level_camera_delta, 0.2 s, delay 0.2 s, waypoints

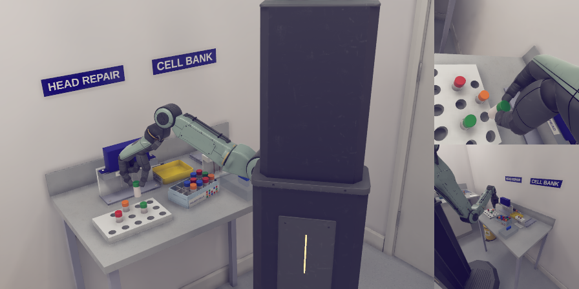R -293 705 1335, -1 100 0, -98 -1 21, 8, tips 20 37 148, 21 74 149, 8 53 81, -13 49 72. Base. Camera 821, -1 40 92, 100 4 0

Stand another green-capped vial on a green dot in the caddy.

R530480520500541500492t501509498i501492497m500501495r500501497 B500500500
